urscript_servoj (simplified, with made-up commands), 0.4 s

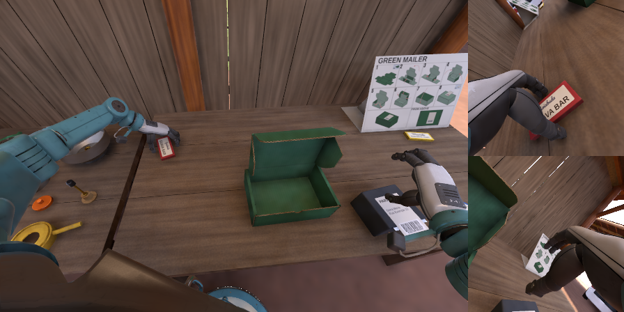R joints 48 73 -67 139 -20 -60 91, 496 -248 980, 67 6 -74, 74 6 67, 78, tips 15 0 124, 21 93 125, 4 94 125. L joints 50 58 -48 57 106 -58 -67, 529 461 794, 0 0 -100, -70 72 0, 79, tips 15 0 125, 21 -94 126, 4 -94 125. Torso joints 283. Base. Head 20 50. Camera 150 26 1334, 61 22 -76, 34 -94 0
right: servoj([0.8299, 1.2678, -1.1720, 2.4339, -0.3449, -1.0466, 1.5852])
right: rq_move(47)
right: set_thumb([0.015, 0.000, 0.124])
right: set_index([0.021, 0.093, 0.125])
right: set_middle([0.004, 0.094, 0.125])
left: servoj([0.8760, 1.0125, -0.8348, 1.0006, 1.8454, -1.0106, -1.1769])
left: rq_move(45)
left: set_thumb([0.015, 0.000, 0.125])
left: set_index([0.021, -0.094, 0.126])
left: set_middle([0.004, -0.094, 0.125])
set_torso([0.283])
set_base([0.000, 0.000, 0.0000])
set_head([0.3465, 0.8711])

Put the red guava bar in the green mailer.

right: servoj([0.8305, 1.2668, -1.1719, 2.4337, -0.3438, -1.0472, 1.5840])
left: servoj([0.8778, 1.0106, -0.8366, 0.9962, 1.8422, -1.0122, -1.1768])
left: rq_move(117)
left: set_thumb([0.015, -0.015, 0.124])
left: set_index([0.021, -0.079, 0.125])
left: set_middle([0.004, -0.080, 0.125])
